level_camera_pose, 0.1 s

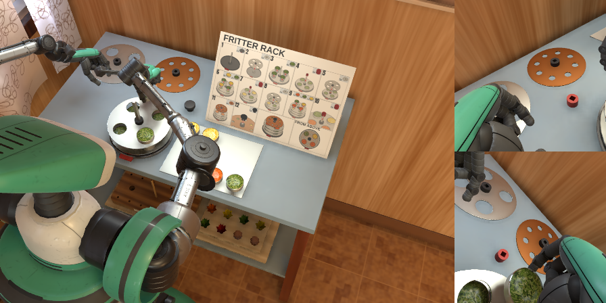R -272 1102 989, 1 100 -1, 10 1 99, 32, tips 15 14 124, 15 78 126, 7 45 63, -10 42 56, -22 41 51. L -427 1117 1067, 33 91 -24, -58 -1 -82, 20, tips 15 -22 124, 15 -71 125, 6 -44 74, -10 -40 66, -21 -39 60. Base. Camera 1213, -1 83 56, 100 1 0
R432775497501600499510501599032t500500500i500500500m500500500r500500500l500500500 L393779517533591476442499418020t500500500i500500500m500500500r500500500l500500500 B500500500

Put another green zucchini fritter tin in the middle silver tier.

R423778493500600500510500599017t501515498i502484497 L393779517533591476442499418019t500500501
